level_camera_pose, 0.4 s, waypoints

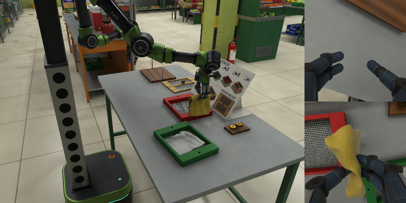R 260 586 1176, 1 100 0, 37 0 -93, 0, tips 0 -8 143, 12 9 146, -12 7 145. L -163 595 1815, 0 100 0, 66 0 -75, 40, tips 0 29 146, 12 -28 146, -12 -28 146. Base. Camera 746, -1 46 89, 100 1 0
R565646544501600500537500407000t500500500i500500500m500500500 L459649704500600500566500425040t500500500i500500500m500500500 B500500500

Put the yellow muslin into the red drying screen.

R554669574500600500537500407000t500504498i500495498m500497499 Lt500499500
